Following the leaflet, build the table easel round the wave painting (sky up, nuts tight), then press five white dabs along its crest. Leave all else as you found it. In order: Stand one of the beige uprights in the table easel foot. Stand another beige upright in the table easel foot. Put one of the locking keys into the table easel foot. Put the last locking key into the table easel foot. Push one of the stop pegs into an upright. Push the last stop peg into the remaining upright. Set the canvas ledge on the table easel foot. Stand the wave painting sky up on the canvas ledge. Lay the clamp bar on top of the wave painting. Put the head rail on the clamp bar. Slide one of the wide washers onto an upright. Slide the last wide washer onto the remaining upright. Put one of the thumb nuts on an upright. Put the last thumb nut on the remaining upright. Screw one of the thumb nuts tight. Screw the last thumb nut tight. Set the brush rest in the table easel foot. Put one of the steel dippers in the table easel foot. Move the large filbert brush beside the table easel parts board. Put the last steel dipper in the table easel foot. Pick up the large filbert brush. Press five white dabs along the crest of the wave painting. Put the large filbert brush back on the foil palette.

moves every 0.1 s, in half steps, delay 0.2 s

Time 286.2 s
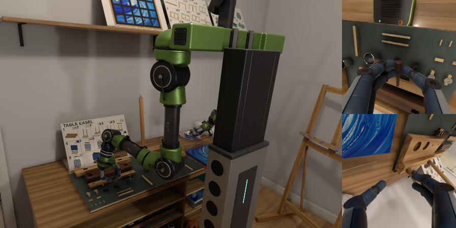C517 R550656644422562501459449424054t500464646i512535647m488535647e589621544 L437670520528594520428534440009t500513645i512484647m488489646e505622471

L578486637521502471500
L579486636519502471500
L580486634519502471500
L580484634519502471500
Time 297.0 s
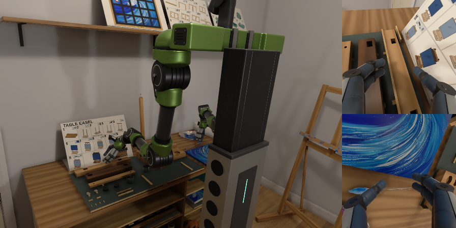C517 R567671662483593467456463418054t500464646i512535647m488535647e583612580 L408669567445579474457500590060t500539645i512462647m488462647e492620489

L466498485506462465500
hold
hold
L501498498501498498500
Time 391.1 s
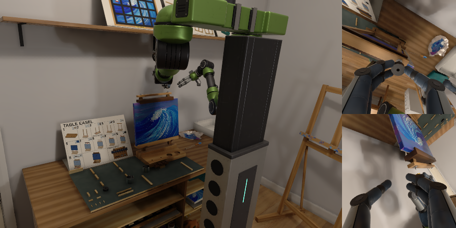C517 R522570668419558492488469406030t500475646i512523646m488523646e579586590 L499571653509599488553505584019t500518645i512483646m488482645e493539561

L502510494
L502510494
L502512494
L502512494
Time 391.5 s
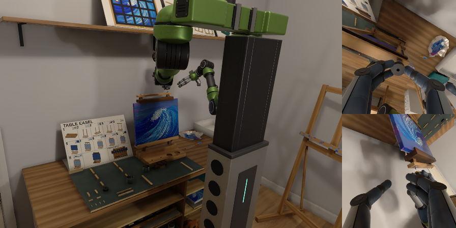C517 R522570668419558492488469406030t500475646i512523646m488523646e579586590 L499573653508599489553505584019t500518645i512483646m488482645e493541560

L501512496
L499512494
L499508494
hold
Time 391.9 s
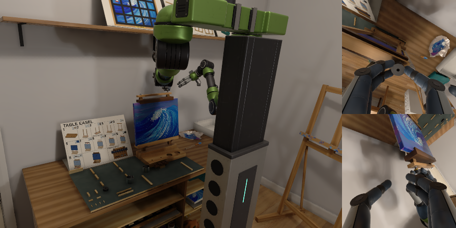C517 R522570668419558492488469406030t500475646i512523646m488523646e579586590 L499575652508599489553505584019t500518645i512483646m488482645e493542560

hold
Lt500490497i500509498m500508498
Lt500499500i500501500m500500501
Lt500501500i500499500m500499500
Lt500502500i500499500m500499500
hold
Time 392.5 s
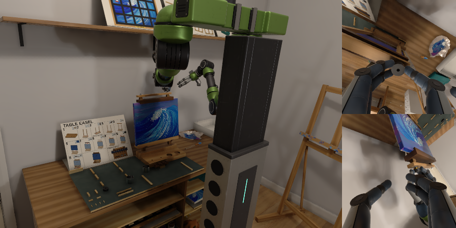C517 R522570668419558492488469406030t500475646i512523646m488523646e579586590 L499576652508599489553505584023t500520645i512481646m488481646e493542560

hold
Lt500503500i500496500m500496500
hold
Lm500496499
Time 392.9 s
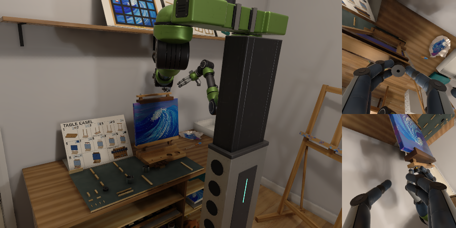C517 R522570668419558492488469406030t500475646i512523646m488523646e579586590 L499576652508599489553505584027t500522645i512479646m488479646e493542560

Lt500502500i500498500m500498500
Lt500502500i500498500
Lm500499501
Lt500503500i500497500m500497501
hold
L498484496
L497460498
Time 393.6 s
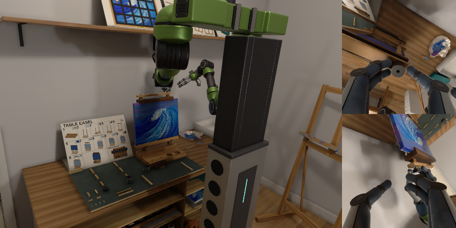C517 R522570668419558492488469406030t500475646i512523646m488523646e579586590 L499576652508599489553505584035t500527645i512475646m488475646e493542560

L490442490503500500500i500499500
L483444472507502498500
L471464441510502497500
L457490406510504497500
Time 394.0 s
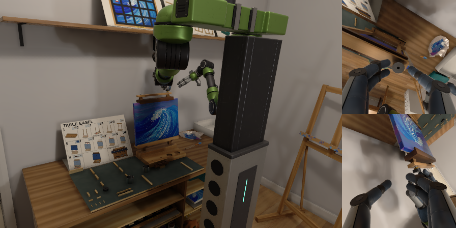C517 R522570668419558492488469406030t500475646i512523646m488523646e579586590 L498570652508599489553504584037t500528645i512474646m488473646e492541560

L446514378507502498500
L441534362504502498500
L439550358t500498500i500501500m500501500
L440564359500502500500t500495499i500503500m500504499
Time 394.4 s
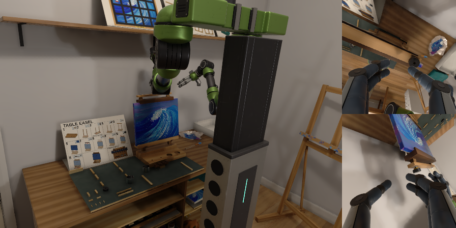C517 R522570668419558492488469406030t500475646i512523646m488523646e579586590 L491569638510599495555499584038t500528645i512473646m488473646e488560550

L441574364499502502500t500498500i500501500m500502500
L440582369500502503500t500501500m500500501
L438588372t500502501m500499501
L437592376
